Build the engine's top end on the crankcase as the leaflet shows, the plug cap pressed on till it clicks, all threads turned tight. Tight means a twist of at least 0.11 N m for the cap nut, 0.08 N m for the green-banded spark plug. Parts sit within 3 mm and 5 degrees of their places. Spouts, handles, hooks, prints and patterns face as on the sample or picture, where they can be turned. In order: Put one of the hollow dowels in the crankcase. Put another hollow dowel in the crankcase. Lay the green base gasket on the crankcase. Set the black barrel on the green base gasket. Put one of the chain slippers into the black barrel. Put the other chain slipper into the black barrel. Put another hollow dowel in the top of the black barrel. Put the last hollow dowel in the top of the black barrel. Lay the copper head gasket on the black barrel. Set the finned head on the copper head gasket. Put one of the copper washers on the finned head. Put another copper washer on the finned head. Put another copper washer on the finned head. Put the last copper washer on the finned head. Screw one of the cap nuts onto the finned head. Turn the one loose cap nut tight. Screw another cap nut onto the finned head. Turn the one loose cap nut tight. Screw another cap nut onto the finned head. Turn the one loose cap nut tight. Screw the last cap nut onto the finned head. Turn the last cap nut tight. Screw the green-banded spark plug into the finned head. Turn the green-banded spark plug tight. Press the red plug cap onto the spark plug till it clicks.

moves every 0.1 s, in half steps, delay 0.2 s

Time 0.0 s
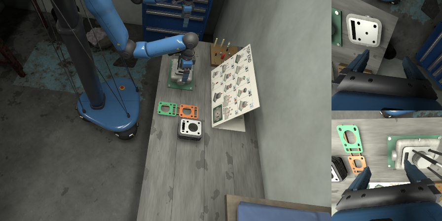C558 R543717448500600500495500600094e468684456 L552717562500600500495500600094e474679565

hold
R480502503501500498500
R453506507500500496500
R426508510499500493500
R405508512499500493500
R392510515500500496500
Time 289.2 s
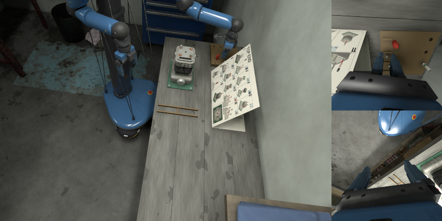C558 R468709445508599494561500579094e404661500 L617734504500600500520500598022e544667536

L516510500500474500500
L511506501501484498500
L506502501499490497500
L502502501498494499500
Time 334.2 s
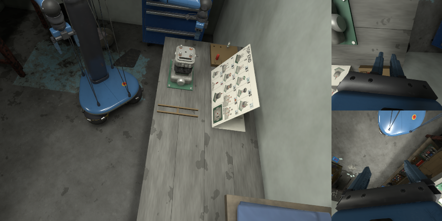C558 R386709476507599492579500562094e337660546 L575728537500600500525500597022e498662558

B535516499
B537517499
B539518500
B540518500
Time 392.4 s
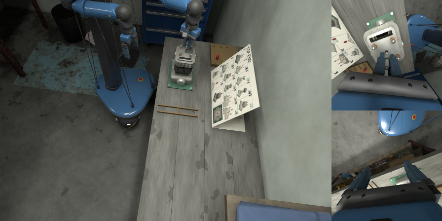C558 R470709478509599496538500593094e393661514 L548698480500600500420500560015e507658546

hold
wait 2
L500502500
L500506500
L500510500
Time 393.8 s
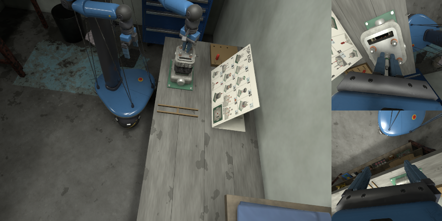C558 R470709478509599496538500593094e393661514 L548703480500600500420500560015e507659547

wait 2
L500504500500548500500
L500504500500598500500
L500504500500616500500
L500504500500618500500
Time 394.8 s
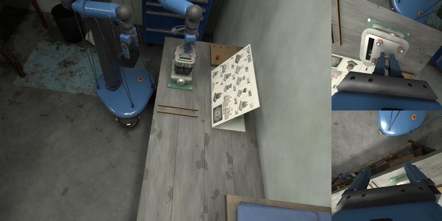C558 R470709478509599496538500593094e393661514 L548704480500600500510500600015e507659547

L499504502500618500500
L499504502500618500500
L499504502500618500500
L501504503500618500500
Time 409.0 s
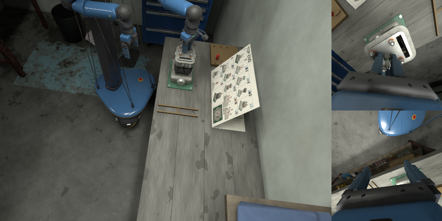C558 R470709478509599496538500593094e393661514 L548704480500600500427500432024e507659547

hold
hold
hold
L500500500500450500500
L500500500500402500500
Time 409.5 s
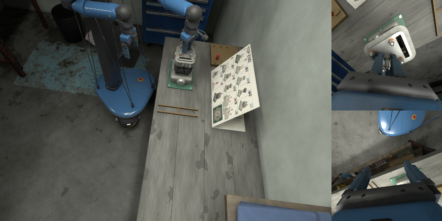C558 R470709478509599496538500593094e393661514 L548704480500600500427500432024e507659547

L500498500500386500500
L500498500500386500500
L500500500500386500500
L500500500500386500500
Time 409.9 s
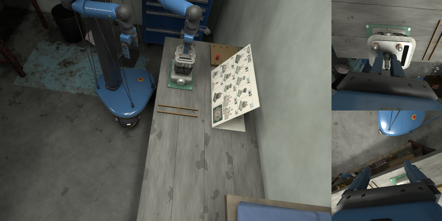C558 R470709478509599496538500593094e393661514 L548704480500600500487500401024e507659547

L500500500500386500500
L500500500500386500500
L499500502500386500500
L499498502500386500500
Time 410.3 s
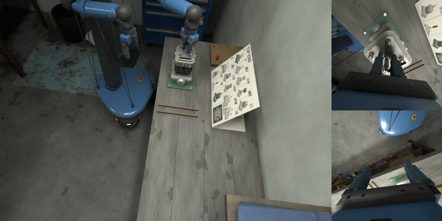C558 R470709478509599496538500593094e393661514 L548704480500600500567500426024e507659547

L500500500500386500500
L500500500500384500500
L500500500500384500500
L500500500500386500500
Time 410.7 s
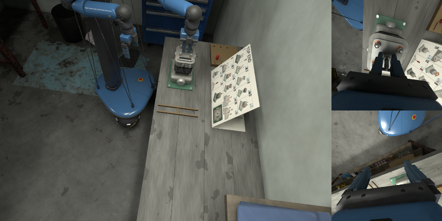C558 R470709478509599496538500593094e393661514 L548704480500600500600500504024e507659547

L500498500498386499500
L500498500498386499500
L500500500499386502500
L500500500499386502500
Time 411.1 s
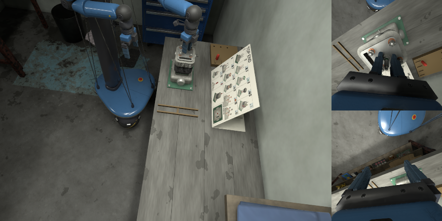C558 R470709478509599496538500593094e393661514 L548704480501600500561500579024e507659547

L500500500500384500500
L500500500500384500500
L500500500500386500500
L500498500500386500500
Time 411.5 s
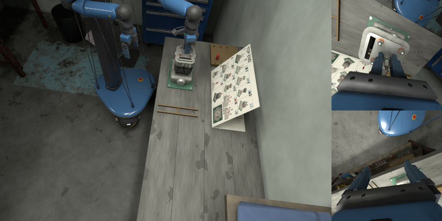C558 R470709478509599496538500593094e393661514 L548704480500600500478500598024e507659547

L499498502500386500500
L500500500500394500486
L500500500500434500500
hold
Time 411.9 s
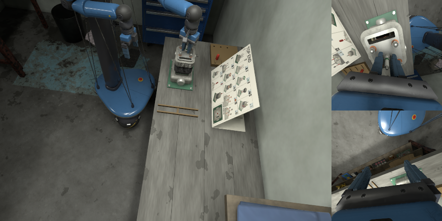C558 R470709478509599496538500593094e393661514 L548704480500600500412500547024e507659547

L500500500498496499500
hold
L500500500
L500500500500510500500
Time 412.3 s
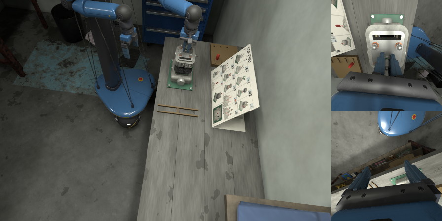C558 R470709478509599496538500593094e393661514 L548704480500600500404500529015e507659547

L500500500500550500495
L500500500500592500504
L500500500500610500500
L500500500500612500500
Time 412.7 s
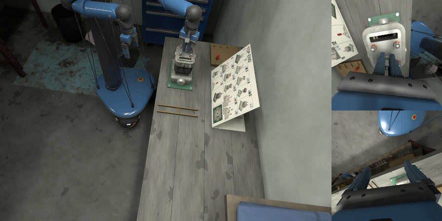C558 R470709478509599496538500593094e393661514 L548704480500600500415500553015e507659547

L500500500500614500500
L500500500500616500500
L500500500501614498500
L500500500501614498500
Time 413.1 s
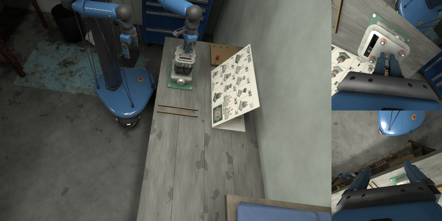C558 R470709478509599496538500593094e393661514 L548704480500600500485500599015e507659547

L499500502500614500500
L499500502500614500500
L499500502501614498500
L499500502500616500500
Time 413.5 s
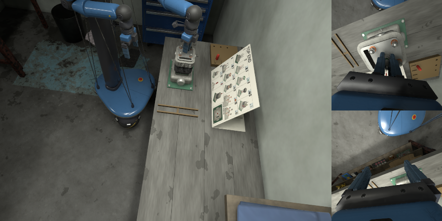C558 R470709478509599496538500593094e393661514 L548704480500600500566500575015e507659547

L499500502500616500500
L499500502501614498500
L501500503501614498500
L501500503500614500500
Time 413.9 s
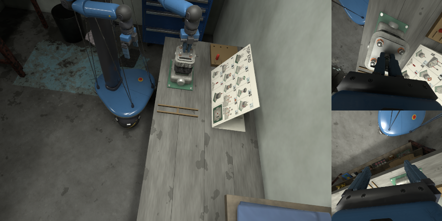C558 R470709478509599496538500593094e393661514 L548704480500600500600500498015e507659547

L501500503501614498500
L502500501501614498500
L502500501500616500500
L502500501500616500500
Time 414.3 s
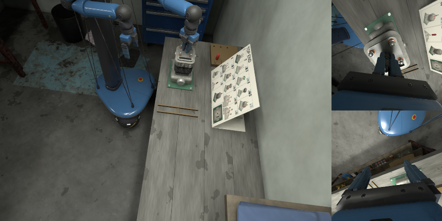C558 R470709478509599496538500593094e393661514 L547704480500600500563500422015e507659547

L502500501501614498500
L502500501501614498500
L502500501500614500500
L502500501500606500510
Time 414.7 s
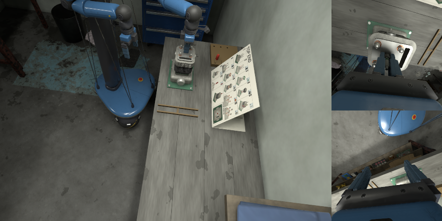C558 R470709478509599496538500593094e393661514 L547704480500600500481500402015e507659547

L502500501501566498509
L502500501500524500500
hold
hold
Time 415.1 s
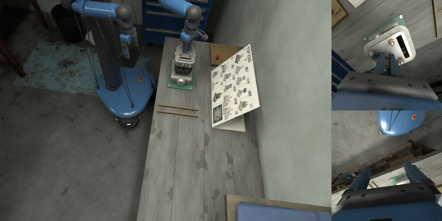C558 R470709478509599496538500593094e393661514 L547704480500600500427500431015e507659547

L500498500
hold
hold
hold
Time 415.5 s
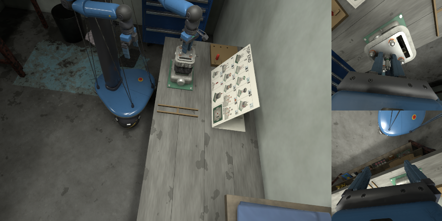C558 R470709478509599496538500593094e393661514 L548704480500600500427500432024e507659547

hold
L500500500500452500500
L500500500500404500500
L500500500500386500500
L500500500500386500500
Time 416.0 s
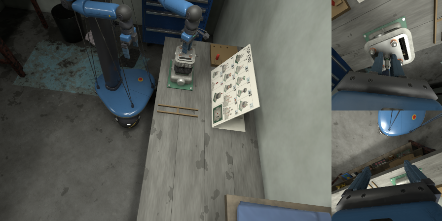C558 R470709478509599496538500593094e393661514 L548704480500600500446500416024e507659547

L500500500500386500500
L500500500500386500500
L499500502500386500500
L499500502500386500500
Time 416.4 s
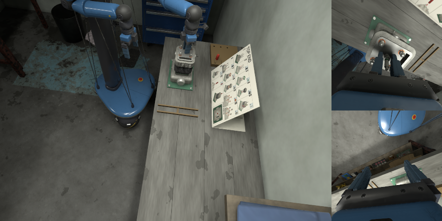C558 R470709478509599496538500593094e393661514 L548704480500600500530500405024e507659547

L500500500500384500500
L500500500500384500500
L500500500500386500500
L500500500500386500500
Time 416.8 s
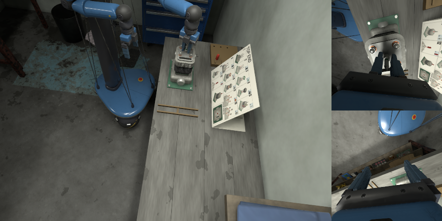C558 R470709478509599496538500593094e393661514 L548705480500600500592500462024e507659547

L500498500500384500500
L500498500500384500500
L500500500500386500500
L500500500499386502500
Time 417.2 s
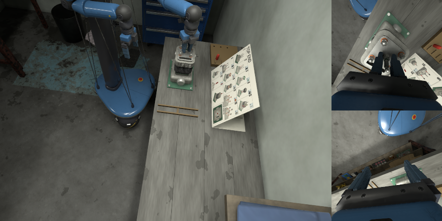C558 R470709478509599496538500593094e393661514 L548704480500600500589499546024e507659547

L500498500497386501500
L500498500500386500500
L499500502500386500500
L500500500500386500500
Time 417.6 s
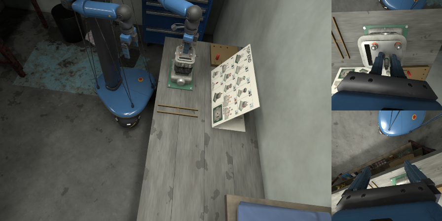C558 R470709478509599496538500593094e393661514 L548704480500600500522500598024e507659547

L500500500500386500500
L500500500500384500500
L500500500500384500500
L500500500500394500486
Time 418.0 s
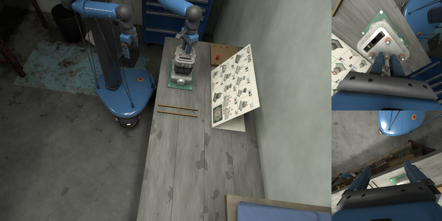C558 R470709478509599496538500593094e393661514 L548705480500600500439500580024e507659547

L500498500498434499500
hold
L498500499500496500500
hold
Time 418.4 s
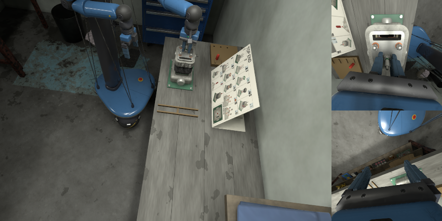C558 R470709478509599496538500593094e393661514 L548704480500600500404500529024e507659547

L500500500
hold
hold
L500500500500508500500
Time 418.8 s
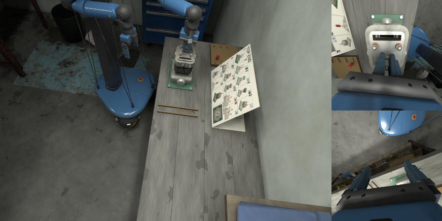C558 R470709478509599496538500593094e393661514 L548705480500600500404500529015e507659547

L500500500500548500495
L500500500500590500504
L502500501500608500500
L502500501500610500500
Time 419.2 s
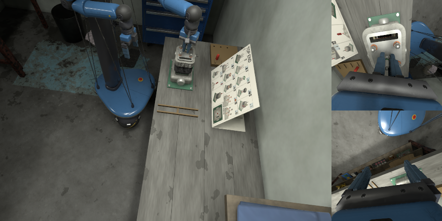C558 R470709478509599496538500593094e393661514 L548705480500600500414500552015e507659547

L502500501500610500500
L502500501500612500500
L500500500501612498500
L500500500501610498500
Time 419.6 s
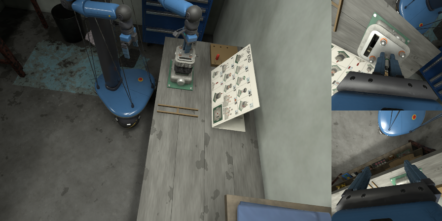C558 R470709478509599496538500593094e393661514 L547705480500600500481500598015e507659547

L500500500500610500500
L502500501500612500500
L502500501501612498500
L502500501501612498500
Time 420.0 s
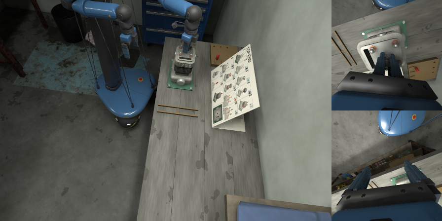C558 R470709478509599496538500593094e393661514 L547705480500600500561500579015e507659547

L500500500500612500500
L500500500500610500500
L500500500501610498500
L500500500501612498500
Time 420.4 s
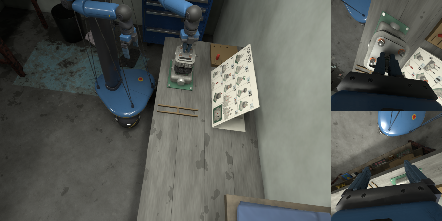C558 R470709478509599496538500593094e393661514 L548705480500600500600500506015e507659547

L500500500500612500500
L500500500500612500500
L500500500500612500500
L500500500500610500500
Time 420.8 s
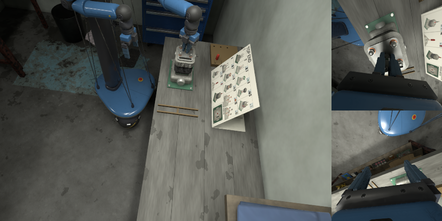C558 R470709478509599496538500593094e393661514 L548705480500600500571500429015e507659547

L500500500500610500500
L500500500500612500500
L500500500500612500500
L500500500500604500500
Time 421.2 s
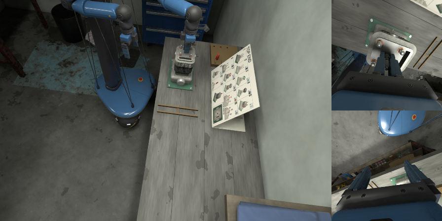C558 R470709478509599496538500593094e393661514 L548705480500600500495500400015e507659547

L499500502500568500500
hold
hold
hold
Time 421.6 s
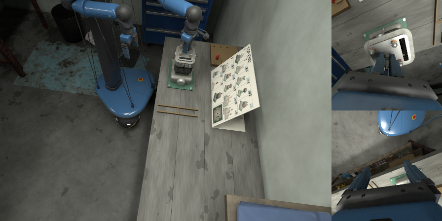C558 R470709478509599496538500593094e393661514 L547705480500600500439500421017e507659547

L500498500500502500510
L500498500500502500507
hold
hold
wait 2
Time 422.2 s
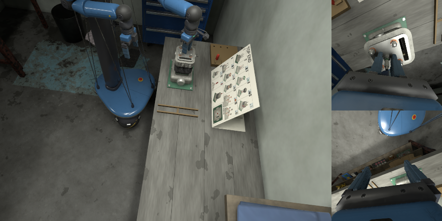C558 R470709478509599496538500593094e393661514 L548705480500600500438500421027e507659547

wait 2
L500474500
L502448501498500499505
L504438497498498499500
L514446494496496498500
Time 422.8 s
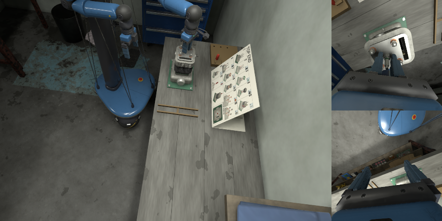C558 R470709478509599496538500593094e393661514 L548702480500600500438500421024e507659547

L548474494489490492500
L582506499481484485500
L593534518482486483500
L589550537488490484500
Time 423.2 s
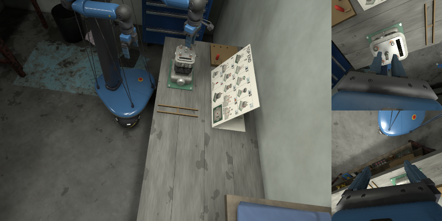C558 R470709478510599496538500593094e393661514 L553692478503600495441498419029e509657546

L581558548491490484500
L577558551493492483500
L575560554495492484500
L574560556495492484500
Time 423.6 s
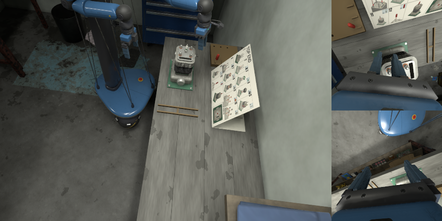C558 R470709478509599496538500593094e393661514 L572702485516598485449495414029e512660553

L576560557495492484500
L576558557494492481500
L574558556494492481500
L572558552493490483500
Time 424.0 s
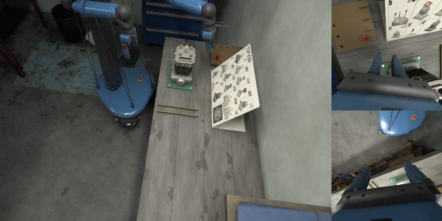C558 R470709478510599496538500593094e393661514 L589714496528594483454498411029e514663560

L561548542495492484500
L545538531498494487500
L529528518498496492500
L518520512498496495500
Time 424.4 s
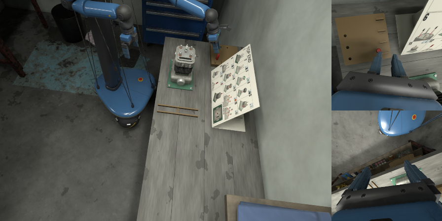C558 R470709478509599496538500593094e393661514 L605727507541589481459499409029e517663565

L510512507498498495500
L504506505
L501504503
L502500501500498500500
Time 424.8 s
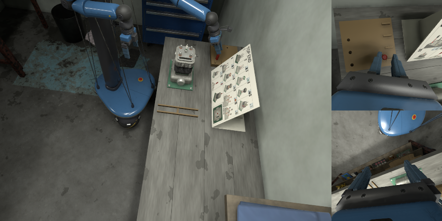C558 R470709478509599496538500593094e393661514 L610731510546587481462500408029e519663566

hold
hold
L497522501
L498542504
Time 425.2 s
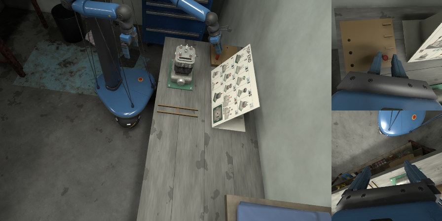C558 R470709478509599496538500593094e393661514 L610732511546587481462500407029e519662566

L498546504
L501540503
L499530502
L500518500
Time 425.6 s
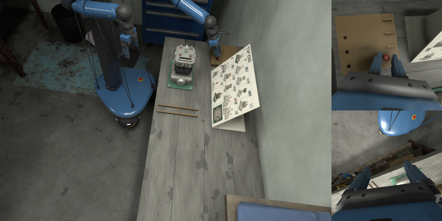C558 R470709478509599496538500593094e393661514 L610739511546587481462500407029e521661564

L500508500
hold
hold
L497500501500500500471
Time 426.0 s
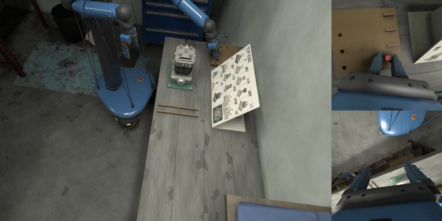C558 R470709478509599496538500593094e393661514 L610744511546587481462500407029e523659563

hold
L500500500
hold
hold
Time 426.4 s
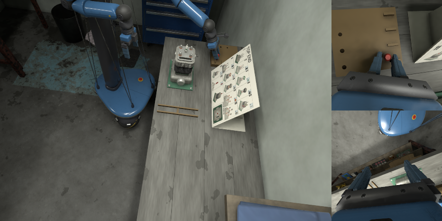C558 R470709478509599496538500593094e393661514 L610744511546587481462500407029e522660563

hold
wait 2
L496476498500502500500
L489452494
L468436483501504498500
